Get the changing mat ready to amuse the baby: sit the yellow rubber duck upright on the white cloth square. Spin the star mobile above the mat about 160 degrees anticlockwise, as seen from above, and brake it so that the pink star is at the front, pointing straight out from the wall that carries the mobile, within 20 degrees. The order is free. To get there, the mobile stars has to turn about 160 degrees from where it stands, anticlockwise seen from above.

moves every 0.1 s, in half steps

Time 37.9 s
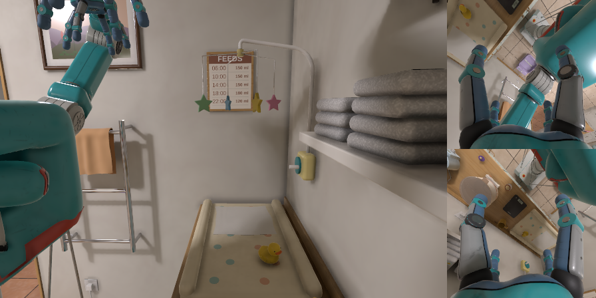C511 R456467341500600500504500600126t500427623i572500623m500572623r428500623e429438279 L426462399501600501496501400126t500573623i573500623m500427623r427500623e405445457

R498498501 L498498501t500499500i499500500m500501500r501500500
L506500513496498495500t500491500i491500500m500509500r509500500
L516504535490496486500t500488500i488500500m500512500r512500500
L527508559486496479500t500489500i489500500m500511500r511500500e502556558
L534510576482494474500t500492500i489500500m500511500r511500500e505574567
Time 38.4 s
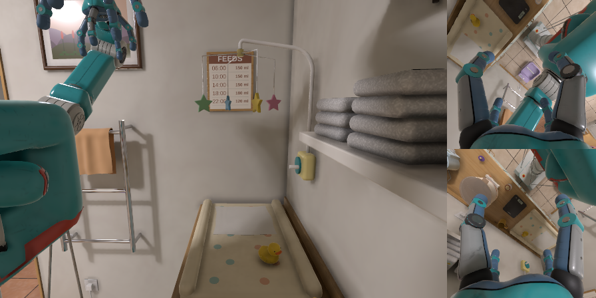C511 R456467341500600500504500600126t500427623i572500623m500572623r428500623e429438279 L431463408512599493498493400108t500560623i561500623m500439623r439500623e405451464

L540512582479492471500t500494500i489500500m500511500r511500500e499584569
L540512582479492469500t500495500i489500500m500511500r511500500e483586563
L538512583479492469500t500495500i489500500m500511500r511500500
L538512583479492471500t500494500i489500500m500511500r511500500
L538512583479492471500t500492500i489500500m500511500r511500500
